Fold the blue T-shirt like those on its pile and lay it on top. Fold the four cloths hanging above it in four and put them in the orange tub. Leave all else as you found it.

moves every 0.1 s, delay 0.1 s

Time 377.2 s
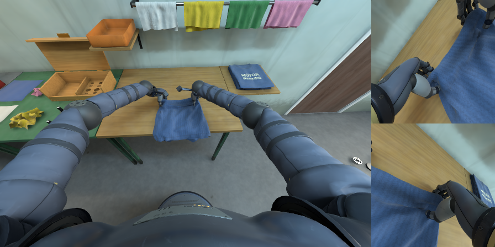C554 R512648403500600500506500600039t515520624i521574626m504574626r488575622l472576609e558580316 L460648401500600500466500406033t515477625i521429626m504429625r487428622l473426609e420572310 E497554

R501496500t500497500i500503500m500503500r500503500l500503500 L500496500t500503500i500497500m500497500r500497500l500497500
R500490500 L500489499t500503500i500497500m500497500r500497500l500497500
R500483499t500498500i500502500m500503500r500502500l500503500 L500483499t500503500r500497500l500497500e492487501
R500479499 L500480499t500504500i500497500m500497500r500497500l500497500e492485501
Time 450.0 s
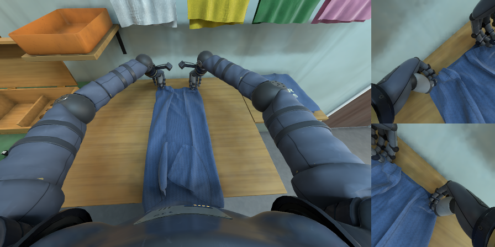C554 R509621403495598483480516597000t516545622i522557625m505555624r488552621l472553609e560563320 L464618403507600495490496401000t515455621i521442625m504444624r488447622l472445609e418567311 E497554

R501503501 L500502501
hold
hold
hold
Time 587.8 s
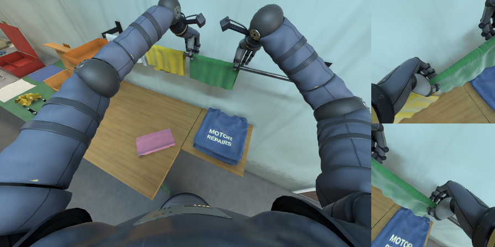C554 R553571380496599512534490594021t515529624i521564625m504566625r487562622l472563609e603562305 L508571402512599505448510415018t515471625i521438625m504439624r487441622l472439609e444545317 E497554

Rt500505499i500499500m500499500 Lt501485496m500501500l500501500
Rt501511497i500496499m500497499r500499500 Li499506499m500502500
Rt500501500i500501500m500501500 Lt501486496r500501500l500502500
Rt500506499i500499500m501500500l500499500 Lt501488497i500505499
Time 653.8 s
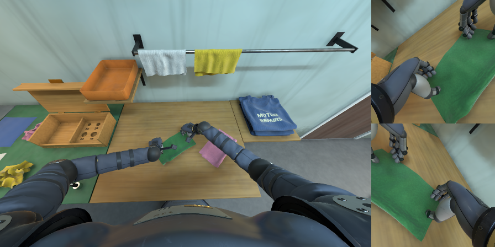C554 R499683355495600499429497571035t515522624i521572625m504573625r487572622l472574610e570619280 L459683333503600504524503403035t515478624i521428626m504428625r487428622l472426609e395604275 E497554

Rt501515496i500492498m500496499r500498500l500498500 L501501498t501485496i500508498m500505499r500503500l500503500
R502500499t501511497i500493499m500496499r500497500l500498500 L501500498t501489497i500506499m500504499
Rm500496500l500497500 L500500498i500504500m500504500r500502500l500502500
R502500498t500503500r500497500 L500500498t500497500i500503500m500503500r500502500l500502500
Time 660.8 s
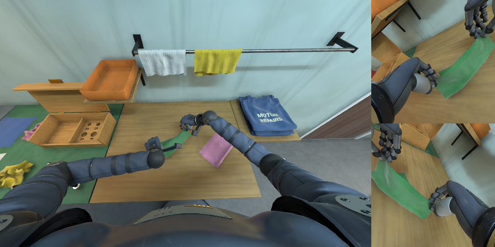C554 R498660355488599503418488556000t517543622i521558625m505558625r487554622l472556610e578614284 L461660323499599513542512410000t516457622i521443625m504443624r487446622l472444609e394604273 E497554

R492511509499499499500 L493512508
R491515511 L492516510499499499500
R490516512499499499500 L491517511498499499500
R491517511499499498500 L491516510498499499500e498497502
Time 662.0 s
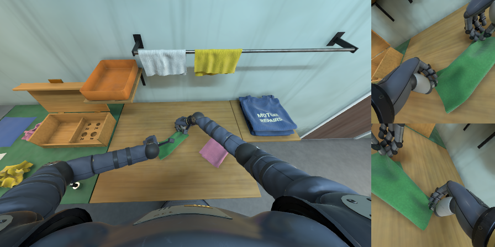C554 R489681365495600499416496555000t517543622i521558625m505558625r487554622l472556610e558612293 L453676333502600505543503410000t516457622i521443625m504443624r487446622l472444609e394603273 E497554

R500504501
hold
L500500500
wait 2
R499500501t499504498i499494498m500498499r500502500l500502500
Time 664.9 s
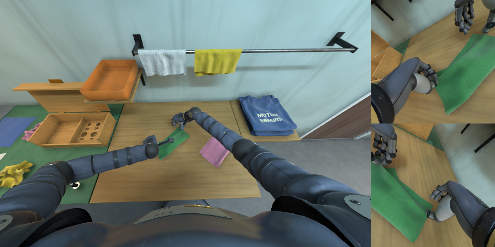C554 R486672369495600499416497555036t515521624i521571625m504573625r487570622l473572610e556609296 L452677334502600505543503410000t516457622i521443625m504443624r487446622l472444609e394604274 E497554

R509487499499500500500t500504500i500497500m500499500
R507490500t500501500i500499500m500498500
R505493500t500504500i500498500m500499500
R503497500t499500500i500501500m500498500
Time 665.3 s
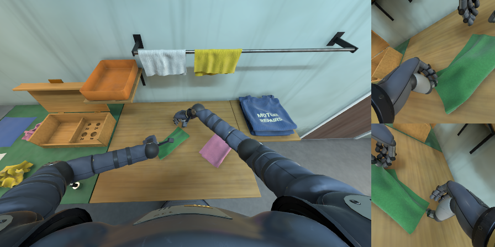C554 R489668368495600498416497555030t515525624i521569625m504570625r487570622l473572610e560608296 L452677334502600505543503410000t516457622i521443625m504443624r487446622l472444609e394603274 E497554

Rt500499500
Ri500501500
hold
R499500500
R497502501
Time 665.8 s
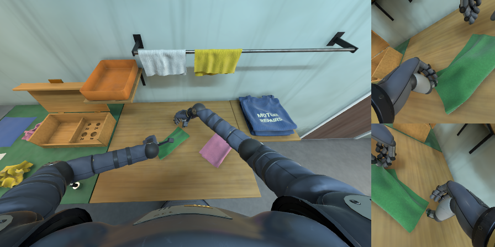C554 R490668368495600498416497555030t515524624i521570625m504569625r487570622l473572610e561608296 L452677334502600505543503410000t516457622i521443625m504443624r487446622l472444609e394603274 E497554

R494505501500501499500
R491508502
R489512503499501499500
R489514502499501499500
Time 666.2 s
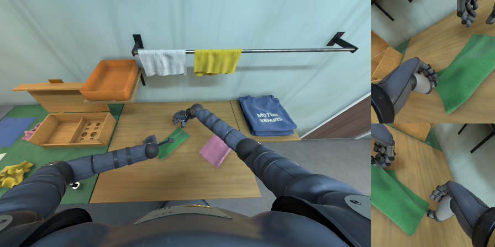C554 R487670369496600498417498556030t515524624i521570625m504569625r487570622l473572610e557608297 L452677334502600505543503410000t516457622i521443625m504443624r487446622l472444609e394603274 E497554

R491515502
R494516502500501499500
R497516501
R499515500
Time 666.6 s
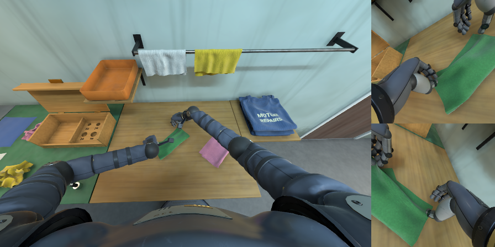C554 R483676370497600497418500557030t515524624i521570625m504569625r487570622l473572610e550607298 L452677334502600505543503410000t516457622i521443625m504443624r487446622l472444609e394603274 E497554

R500514500
R500511500
R500507500
R500503500
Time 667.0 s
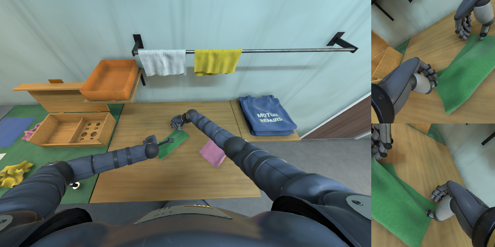C554 R483682370498600497418500557030t515524624i521570625m504569625r487570622l473572610e546607298 L452677334502600505543503410000t516457622i521443625m504443624r487446622l472444609e394603274 E497554

hold
hold
R501501500t500502500i500498500m500498500r500498500l500498500
R501501499t500504500m500499500r500494500l500494500
R502501499t500503500i500497500m500498500r500497500l500498500
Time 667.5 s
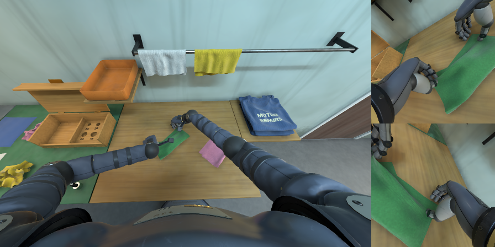C554 R483683370498600497418500557029t516524624i521569625m504568625r487569622l473571610e545607298 L452677334502600505543503410000t516457622i521443625m504443624r487446622l472444609e394604274 E497554

R502501498t500503500m500499500r500495500l500495500
Rt500508498i500496499m500498499r500496500
R502501499t500503500i500496500m500496500r500498500
R502500499t500501500i500499500m500500501r500498500l500498499
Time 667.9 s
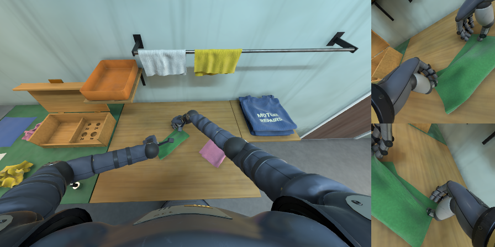C554 R484683370498600497418500557023t515528624i521566625m504567625r487564622l473566610e546607298 L452677334502600505543503410000t516457622i521443625m504443624r487446622l472444609e394604274 E497554

R502500499t500505499i500497499m500499500r500498500l500498499
R502500499t501512497i500493498m500497499r500497500l500497500
R502500499t501513496m500496498
R501500499m500496499
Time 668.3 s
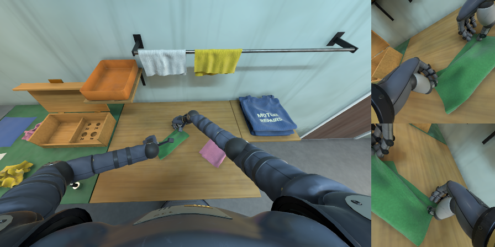C554 R485683369498600497418500557013t516535623i521561624m504565625r487561622l473563609e547608297 L452677334502600505543503410000t516457622i521443625m504443624r487446622l472444609e394603274 E497554

R501500499t500505499i500497500m500497500r500498500l500498500
R502500499m500498500
R502500498i500497500m500498500r500498500l500498500
R502501498t500503499i499496499m500497499r500497500l500497500
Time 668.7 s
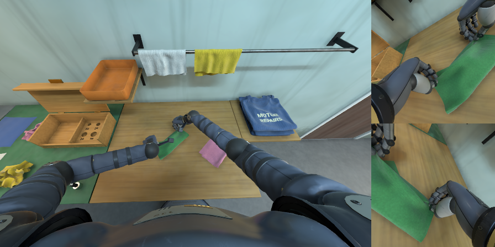C554 R485683369498600497418500557000t517544620i521557624m504561624r487559622l473561609e548608297 L452677334502600505543503410000t516457622i521443625m504443624r487446622l472444609e394603274 E497554

Rt500504499
Ri500496499m500497500r500498500l500498500
R501500500i500495499
Rt500504499r500499500l500499500
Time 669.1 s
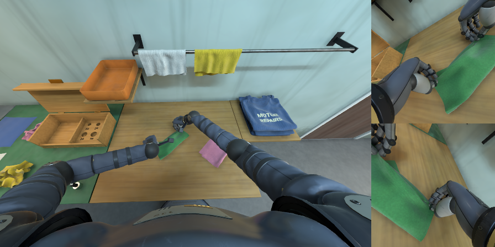C554 R485683368498600497418500557000t516544621i521556624m504558624r487556622l472558609e549609296 L452677334502600505543503410000t516457622i521443625m504443624r487446622l472444609e394604274 E497554

Rt500505498i500494498m500498499r500498500l500498500
hold
Rt500505499m500498500r500498500
Rt500504499l500499500
hold
Rt501505498i499495498m500498499r500499500l500499500
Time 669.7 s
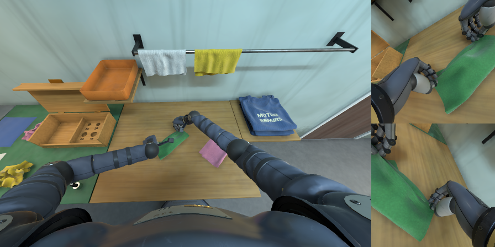C554 R486683368498600497418500557000t516546621i521554624m504556624r487554622l472556609e549609296 L452677334502600505543503410000t516457622i521443625m504443624r487446622l472444609e394604274 E497554

Rt501505498l500499500
hold
hold
R501494499500499500500m500499500 L500496499500498500500
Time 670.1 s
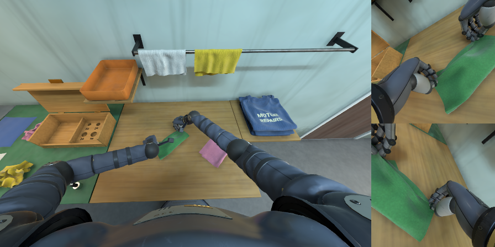C554 R486683368498600497418500557000t515546621i521554624m504555623r487553622l472554609e549609296 L452677334502600505543503410000t516457622i521443625m504443624r487446622l472444609e394604274 E497554

R501487498500497501500 L501492498500497500500
R502478498501496502500 L503486498500495500500
R503472498501496502500e521498502 L503482497500494500500
R503469497501496502500 L504479498501495500500
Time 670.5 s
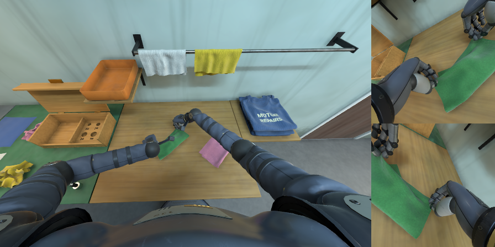C554 R486676367496600498415498553000t515546621i521555624m504554623r487553622l472554609e553609296 L453672333502600505548503413000t516457622i521443625m504443624r487446622l472444609e394604274 E497554

R502468497501497502500t500495504i500499502m500498502r500495500l500494500 L502479499501497501500e499495506
R502469497501498503500r500498500l500497500 L501478499501499501500e498493506
R502470498501500503500t500497502i500497500m500497501l501500500 L501477499502500501500e497494504
R503470497502501503500t501502500i500496499m500499500 L501476499503501501500e497494503
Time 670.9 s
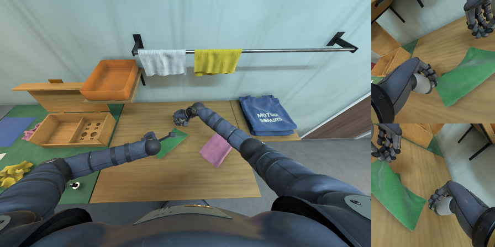C554 R487663366493600499414494550000t514542624i521554626m504553625r487550622l472551609e562608296 L454663332501600507552505415000t516457622i521443625m504443624r487446622l472444609e393602275 E497554

R502472497502501503500t501509497i500493498m500497499 L501477500503501502500
R502484498t502515495i499491497m500496498 L500486500
Rt501508497i500494498m500498499
Rt501502499i500497499m500499500
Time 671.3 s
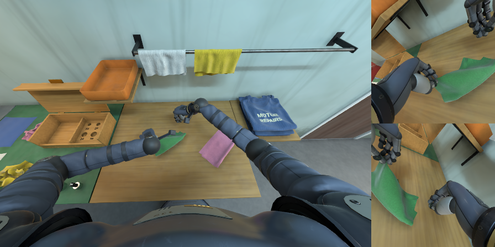C554 R488654366490599502414490551000t514544624i521552626m504551625r487551622l473553610e567608296 L454655333499599510551509414000t516457622i521443625m504443624r487446622l472444609e392600277 E497554

L500500500
Rt501503499
hold
L500500500
R499500500t501503500m500500499r500501500
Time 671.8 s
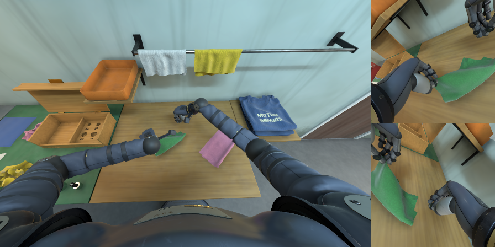C554 R488654366490599502414490551000t514543624i521552626m504551625r487551622l473553610e567608296 L454655332499600510551509414000t516457622i521443625m504443624r487446622l472444609e392600277 E497554

R495502499500498499500t501500500i500499499m500502500r500503500l500502500
R491504499499496498500t501495500i500504499m500506500r500507500l500505500
R487507498498494497500t501490500i500508499m500509500r500508500l499510500
R485510498498494496500t500493500i500505500m500506500l500506500
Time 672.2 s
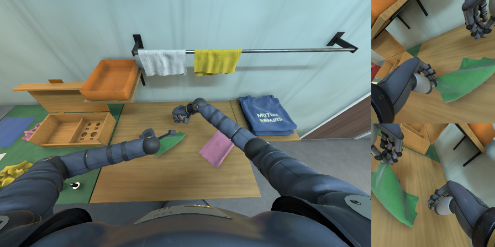C554 R486654366491600501413492548000t515542624i521553625m504553625r487554622l473555610e565607297 L454656333499600510551509414000t516457622i521443625m504443624r487446622l472444609e392600277 E497554

R485512498498494496500t500490500i500509500m500509500r500509500l500507500
R486514498499495497500t500494500m500506500r500506500l500506500
R487515497499496498500t500491500i500509500m500509500r500509500l500508500
R488515497499497498500t500495500i500505500m500505500r500505500
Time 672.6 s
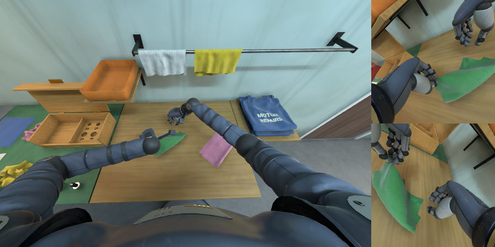C554 R479661364497600497408498540019t515530624i521564625m504564625r487564622l472566610e555605300 L454656333499600510551509414000t516457622i521443625m504443624r487446622l472444609e392600276 E497554

R489516497500498499500t500492500i500508500m500508500r500508500l500508500
R489519497m500505500r500505500
R489521496500499500500t500493500i500506500m500506500r500506500l500507500
R491522497t500494500i500505500m500505500r500505500l500505499
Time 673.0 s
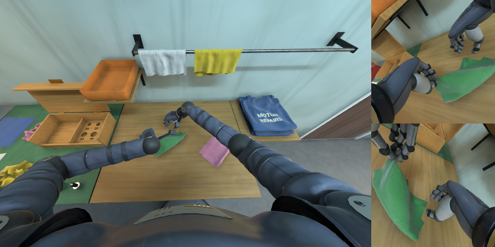C554 R475667363498600496407500538034t515523624i521571625m504572625r487572622l472574610e550605300 L454656333499600510551509414000t516457622i521443625m504443624r487446622l472444609e392600276 E497554

R493523497i500504500r500504500l500504500e486497501
R495523497r500503500e488495503
R498520500e489495503
R499517500e489496502
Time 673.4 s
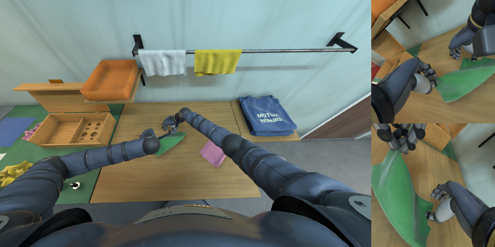C554 R472677362499600496407500537044t515517624i521576625m504577625r487577622l472579610e543604300 L454656333499600510551509414000t516457622i521443625m504443624r487446622l472444609e392600276 E497554

R500513501e491497502
R500508500e494498501
hold
hold
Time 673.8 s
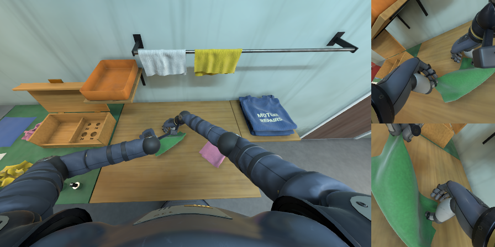C554 R471683362499600496407500537045t515517624i521577625m504577625r487578622l472579610e539603300 L454656332499600510551509414000t516457622i521443625m504443624r487446622l472444609e392600276 E497555

hold
Rt500501500r500499500l500501500
R501500500t500503500r500494500l500495500
R502500499t501508499i499497500m501499500
R502500499t500501500i499500500m501500500e505498502
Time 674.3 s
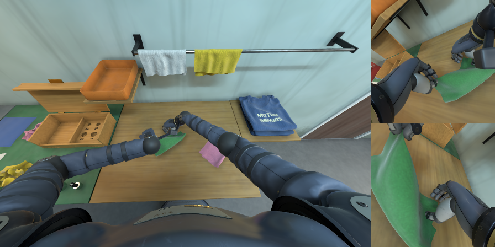C554 R472683362498600496407500537043t515519624i521577625m504577625r487575622l472577610e539603300 L454656333499600510551509414000t516457622i521443625m504443624r487446622l472444609e392600276 E497554

R502500499t500505499i500497500m500498500r500498500l500498499e505497503
R503500500t499500501m500497501r501500500e505498503
R502500499t500502500i500499500m500499500r500499500e505499502
R502500499t501509499i500496500m500498500l500499500e504499502
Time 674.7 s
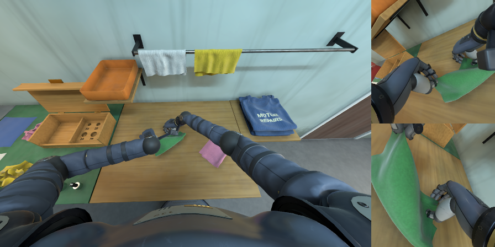C554 R472683362498600496407500537036t515523624i521574625m504575625r488572622l472573609e542602301 L454656333499600510551509414000t516457622i521443625m504443624r487446622l472444609e392600276 E497554

R502500499t501516496i500492499m500496499r500497500l500498500e504499502
R502500499t501515497i500492499m500495499
R502500499t501511497i500493499m500495499r500497500l500496500
R502500499t500506499i500495499m500495499r500496500l500496500
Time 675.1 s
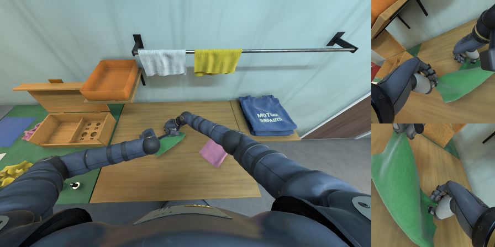C554 R473683361498600496407500537016t516538621i521566624m504570624r488569622l472572609e543602302 L454656333499600510551509414000t516457622i521443625m504443624r487446622l472444609e392600276 E497554

R502500499t500504499i500495499r500496500l500496500
R502500499t500503500m500496500r500496500l501496500
R502500499t500503500i500497500r500497500
R503500499i500497500m500497500r500497500l500497500
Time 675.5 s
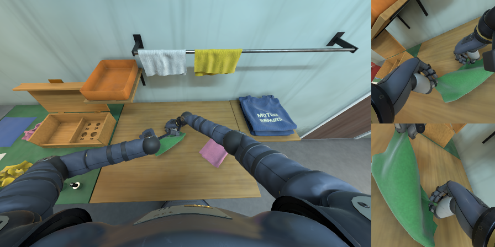C554 R474683361498600496407500537005t517543620i521561623m504565624r488564622l473566609e545602302 L454656333499600510551509414000t516457622i521443625m504443624r487446622l472444609e392600277 E497554

R503500499t500504499i500497500m500497500r500497500l500497500
R502500499t500504499i500496500m500497500r500497500l500497500
R502500499t500505499m500497500
R502500499i499496499r500498500l500498500
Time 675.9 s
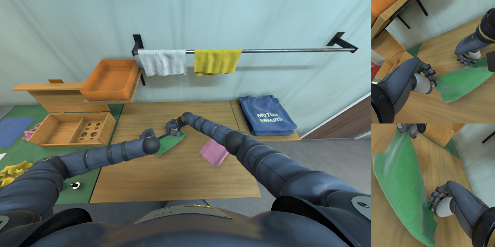C554 R475683361498600496407500537002t516544621i521559624m504562624r488560622l473563609e547603302 L454656333499600510551509414000t516457622i521443625m504443624r487446622l472444609e392600277 E497554

R502500499t500505498i499495498m500497499r500497500l500497500
R502501499t500506498
R503501499i500494499
Rm500498500
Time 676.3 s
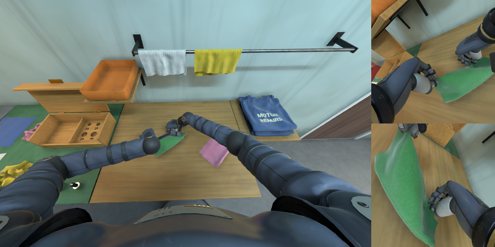C554 R476683360498600496407500537001t516545621i520560624m504560624r488558622l472560609e548603302 L454656333499600510551509414000t516457622i521443625m504443624r487446622l472444609e392600277 E497554

hold
Rt501507498i500493498m500497500r500499500l500499500
Rr500498500l500498500
Rt501508497m500497499
Ri499492498m500496499
Rr500499500l500499500
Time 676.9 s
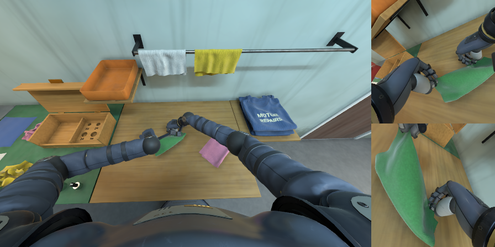C554 R476683360498600496407500537000t516544622i521559625m504558624r488556622l472558609e548603302 L454656333499600510551509414000t516457622i521443625m504443624r487446622l472444609e392600277 E497554

hold
Rt501509497i500491497r500499500
Rl500499500
Rm500498499
Rm500497499r500499500
Rt500510496
Rl500499500
R501498501500501500500i499490497
R503491502500502501500
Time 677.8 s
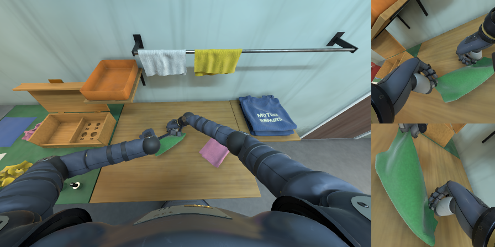C554 R476683360498600496407500537000t516545622i522559625m504557624r488554622l472556609e549603302 L454656333499600510551509414000t516457622i521443625m504443624r487446622l472444609e392600277 E497554

R504483503501502502500 L500498500
R506475504501503502500r500499500 L499497500
R507470504501503503500 L499496500
R507469504501503503500 L499495500501499500500
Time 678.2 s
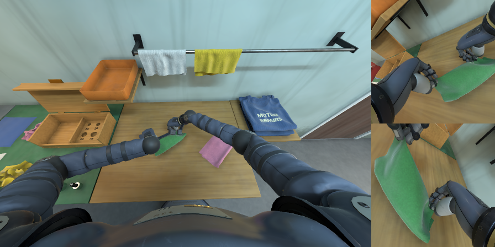C554 R478676361496600497408498540000t516545622i521559626m504557624r488554622l472555609e555602302 L453655333499600510551509414000t516457622i521443625m504443624r487446622l472444609e392600276 E497554

R507470503501503503500 L500493500
R506469503501503503500 L500493500500499501500
R506469502501502503500e520490504 L500491500501499501500
R505469502501502503500 L501489499
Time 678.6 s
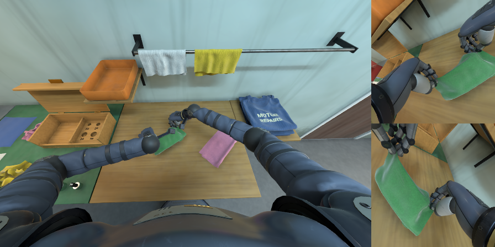C554 R481663363492600500411493544000t516545622i521559626m504557624r488553622l472555609e565599304 L453652333498599510552510415000t516457622i521443625m504443624r487446622l472444609e392599277 E497554

R505470501501502503500 L500486498501499501500
R504469501501502503500 L500484498502499502500
R504469501501502503500 L501482499503499502500
R505469501502501503500 L501481499503499501500
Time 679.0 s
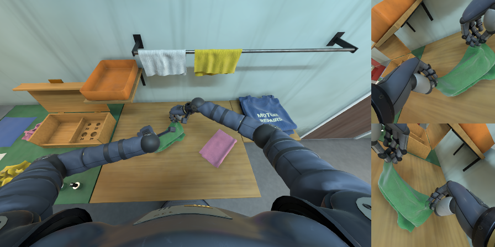C554 R483648364487599502413487547000t516545622i521559626m504557624r488553622l472555609e574595305 L453646332496599513553513416000t516457622i521443625m504443624r487446622l472444609e392598278 E497554

R506469501502502503500 L500479500503500502500e499493506
R506469501502503504500 L500475501503502503500e498491508
R505470501503503505500 L500473502504503503500e497490508
R506471501503504505500 L500471503505504503500
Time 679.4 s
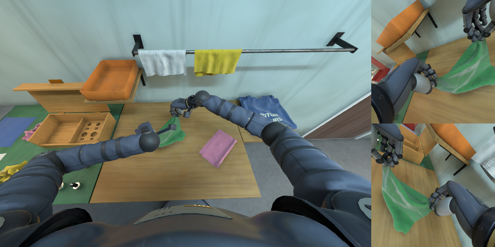C554 R485634365481598506415481550000t516545622i521559626m504557624r488553622l472555609e580592305 L453636333493598518551519416000t516457622i521443625m504443624r487446622l472444609e391595281 E497554

R506473500503504505500 L499471503505504503500
R505478500502503504500 L499474503505504502500
R504483500502503503500 L500480503504504502500
R502487501502502503500 L500485503503503502500
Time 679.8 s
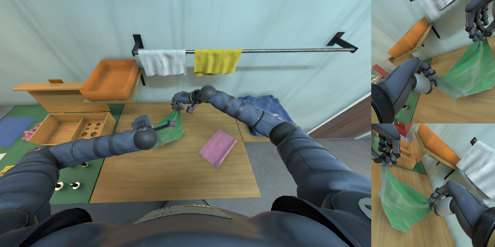C554 R487624365476596511419474553000t516545622i521559626m504556624r488553622l472555609e584591304 L453625334491596525546526415000t516457622i521443625m504443624r487446622l472444609e390592282 E497554

R501493501 L500491501
R501498500 L500496501
hold
hold
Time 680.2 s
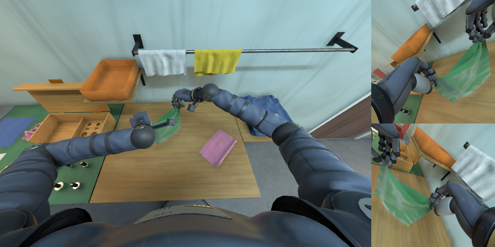C554 R488621365474596513421471554000t516545622i521559626m504556624r488553622l472555609e586591303 L453621335490596528543529415000t516457622i521443625m504443624r487446622l472444609e390590283 E497554

hold
hold
hold
hold
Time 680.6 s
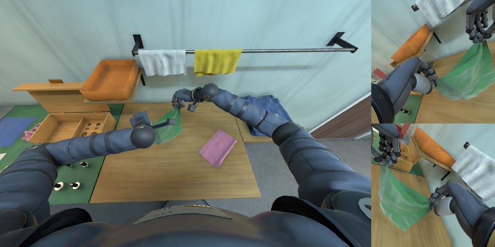C554 R488621365474596513421471554000t516545622i521559626m504556624r488553622l472555609e586591303 L453621335490596528543529415000t516457622i521443625m504443624r487446622l472444609e390590283 E497554

hold
hold
hold
hold
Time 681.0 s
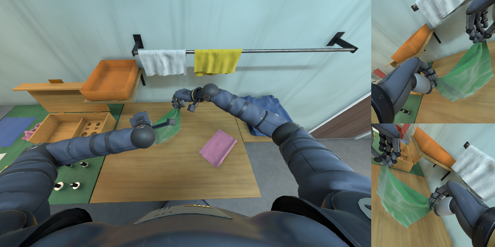C554 R488621365474596513421471554000t516545622i521559626m504556624r488553622l472555609e586591303 L453621335490596528543529415000t516457622i521443625m504443624r487446622l472444609e390590283 E497554

hold
hold
hold
hold
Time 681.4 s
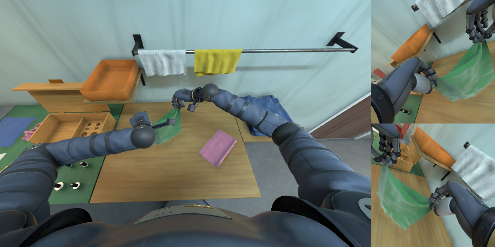C554 R488621365474596513421471554000t516545622i521559626m504556624r488553622l472555609e586591303 L453621335490596528543529415000t516457622i521443625m504443624r487446622l472444609e390590283 E497554

hold
hold
hold
hold
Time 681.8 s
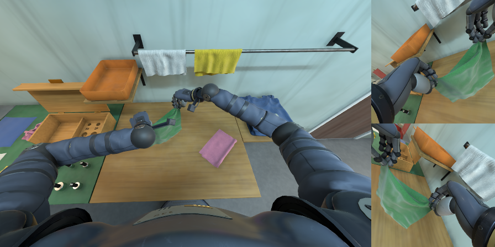C554 R488621365474596513421471554000t516545622i521559626m504556624r488553622l472555609e586591303 L453621335490596528543529415000t516457622i521443625m504443624r487446622l472444609e390590283 E497554

hold
hold
hold
hold
